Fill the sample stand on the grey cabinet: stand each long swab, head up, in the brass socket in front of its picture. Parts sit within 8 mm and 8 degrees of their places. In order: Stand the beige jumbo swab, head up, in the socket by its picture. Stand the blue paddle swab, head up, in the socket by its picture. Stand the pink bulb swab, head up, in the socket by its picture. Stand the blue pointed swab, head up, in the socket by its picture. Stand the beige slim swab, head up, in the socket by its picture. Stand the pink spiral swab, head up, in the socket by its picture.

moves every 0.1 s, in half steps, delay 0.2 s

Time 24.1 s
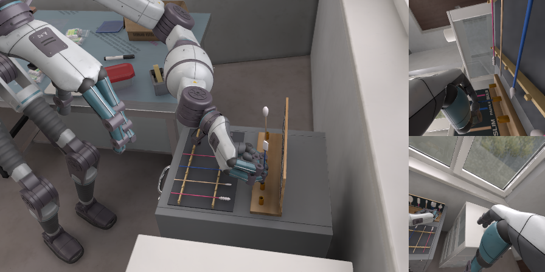C544 R450593359500600500583500444119t521486652i530630654m506630655e337576311 L526666391591534477516520597000t524452633i528433635m509445583e462646541

L500510500
L500508500
L500506500
hold
hold
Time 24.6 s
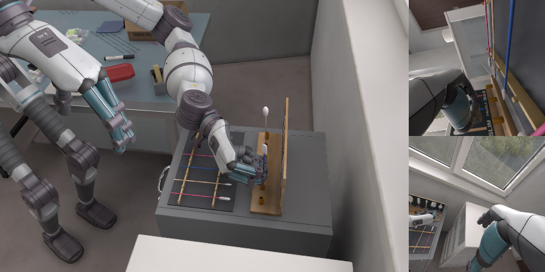C544 R450593359500600500583500444119t521486652i530630654m506630655e337576311 L526669391591534477516520597000t524452633i528433635m509445583e461647541

hold
L500502500t500499500i500501499
Lt501500500i500501500
L500502500t500501500i500499500
hold
L496500501t500501500i500498500
L494500501t500502500
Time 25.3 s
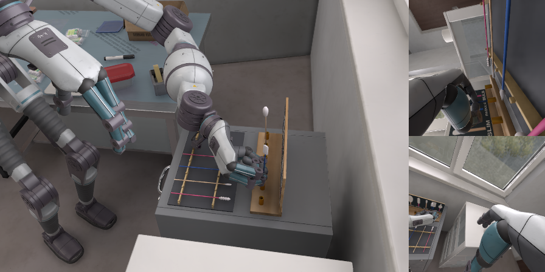C544 R450593359500600500583500444119t521486652i530630654m506630655e337576311 L526669391591534477516520597000t525453633i527433636m509445583e461647541

L492500502t500504500i499497500
L492496502500500502500t500501500m500500502
L486492501501500506500t500504500i499495500m500500503
L480490502501500512500
L472490504503500522500t500502500m500500503
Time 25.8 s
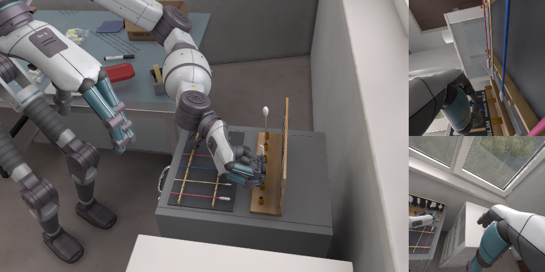C544 R450593359500600500583500444119t521486652i530630654m506630655e337576311 L524669391591535477516520597000t524456633i527430636m509445584e460648541

L469488507505500532500m500500503
L463484510506502538500
L460488515507502541500m500500503
L457490519505502542500m500500503e537442519
L458490523505502542500e531444520
